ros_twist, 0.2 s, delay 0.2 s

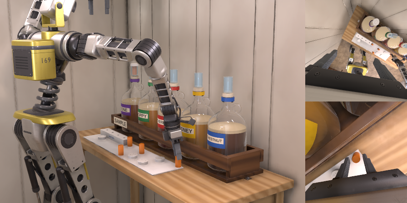R 257 -515 58, 13 -11 -98, -64 -76 0, 39. L 427 123 671, 0 0 -100, 0 -100 0, 110. Base. Camera -1051 -1481 589, 75 63 -18, 64 -77 -1

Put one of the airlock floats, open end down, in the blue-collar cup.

right_twist: {linear: {x: 0.000, y: 0.000, z: 0.000}, angular: {x: 0.03, y: 0.03, z: 0.00}}
right_gripper: {position: 0.014}
left_twist: {linear: {x: 0.000, y: 0.000, z: 0.000}, angular: {x: 0.00, y: 0.00, z: 0.00}}
left_gripper: {position: 0.110}
cmd_vel: {linear: {x: 0.000, y: 0.000}, angular: {z: 0.00}}
